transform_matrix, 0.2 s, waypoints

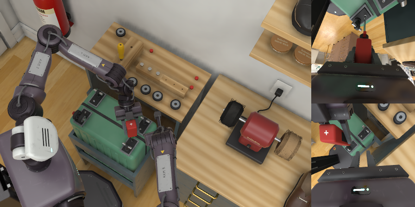R 476 -8 975, 2 43 -90, 98 -18 -7, 20. L 411 65 938, -19 -63 -75, 96 -28 0, 42. Base. Camera 188 -439 2448, 23 34 -91, 87 -49 3
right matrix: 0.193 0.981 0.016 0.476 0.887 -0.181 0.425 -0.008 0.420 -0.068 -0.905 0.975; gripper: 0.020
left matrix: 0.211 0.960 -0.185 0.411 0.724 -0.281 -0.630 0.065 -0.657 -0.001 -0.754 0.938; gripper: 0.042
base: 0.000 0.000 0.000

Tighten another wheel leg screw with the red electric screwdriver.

right matrix: 0.190 0.982 0.012 0.476 0.888 -0.178 0.425 -0.008 0.419 -0.070 -0.905 0.975
left matrix: 0.214 0.960 -0.181 0.410 0.719 -0.280 -0.636 0.065 -0.661 0.006 -0.750 0.932; gripper: 0.032
base: 0.000 0.000 -0.001
